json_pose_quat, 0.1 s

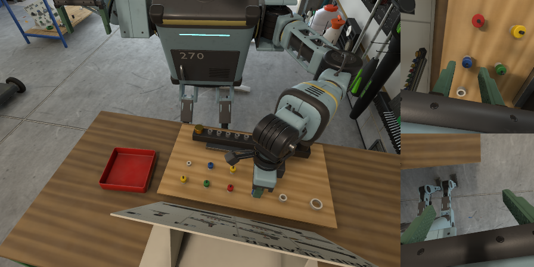R 253 -351 324, 0 0 -100, 0 -100 0, 110. L 615 171 64, 0 0 -100, -99 14 0, 38. Base. Camera 942 42 629, -67 -5 -74, -7 100 -1
{"right": {"position": [0.253, -0.351, 0.324], "rotation": [0.000, 1.000, 0.000, 0.000], "gripper": 0.110}, "left": {"position": [0.615, 0.171, 0.064], "rotation": [0.000, -0.656, 0.755, 0.000], "gripper": 0.038}, "base": [0.000, 0.000, 0.000]}

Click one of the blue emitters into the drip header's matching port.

{"right": {"position": [0.253, -0.350, 0.324]}, "left": {"position": [0.617, 0.171, 0.062], "rotation": [0.003, -0.656, 0.755, -0.003]}}
